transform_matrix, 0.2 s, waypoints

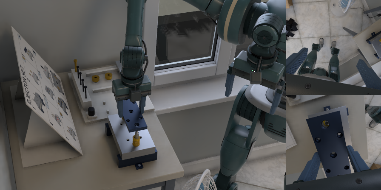R 378 -395 159, 0 0 -100, -76 65 0, 58. L 386 -35 389, 0 0 -100, 0 -100 0, 110. Base. Camera 1318 185 1171, -66 -38 -65, -53 85 4
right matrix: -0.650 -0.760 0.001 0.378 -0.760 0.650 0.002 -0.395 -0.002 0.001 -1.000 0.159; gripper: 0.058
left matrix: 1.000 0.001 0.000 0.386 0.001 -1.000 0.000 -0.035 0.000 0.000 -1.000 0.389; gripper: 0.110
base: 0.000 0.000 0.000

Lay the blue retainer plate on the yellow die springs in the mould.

right matrix: -0.649 -0.761 0.003 0.376 -0.761 0.649 -0.001 -0.393 -0.001 -0.003 -1.000 0.145; gripper: 0.048
left matrix: 1.000 0.000 0.000 0.386 0.000 -1.000 0.000 -0.035 0.000 0.000 -1.000 0.388
